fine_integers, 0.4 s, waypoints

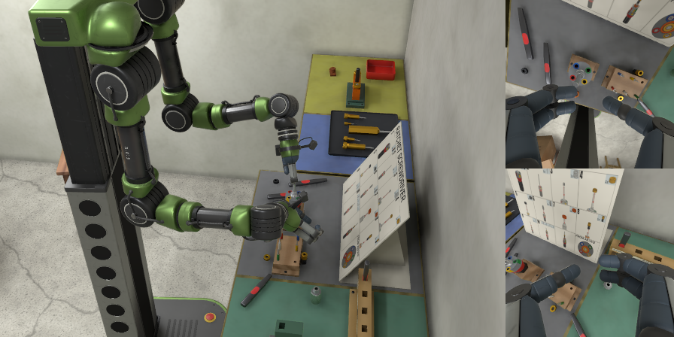R 521 -200 1102, 69 32 -64, 42 -91 0, 23, tips 0 -21 130, 12 20 130, -12 20 130. L 464 61 1054, 8 1 -100, 14 -99 0, 33, tips 0 26 130, 12 -24 131, -12 -25 130. Base. Camera 424 -1361 2223, -4 78 -62, 100 4 -2
52053,-20026,110175,-26296,-5741,-12249,2349,0,-2092,12985,1152,1964,13009,-1152,1972,13009,46383,6137,105413,-31286,-2277,-1315,3310,0,2552,12974,1152,-2435,13050,-1151,-2501,13028,0,0,0

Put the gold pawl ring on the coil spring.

51960,-20041,110220,-26297,-5741,-12254,2346,0,-2085,12991,1152,1974,13001,-1152,1982,13001,42507,-1352,102782,-31704,-654,-3874,3275,0,2559,12967,1151,-2446,13041,-1151,-2512,13019,12,-13,-2
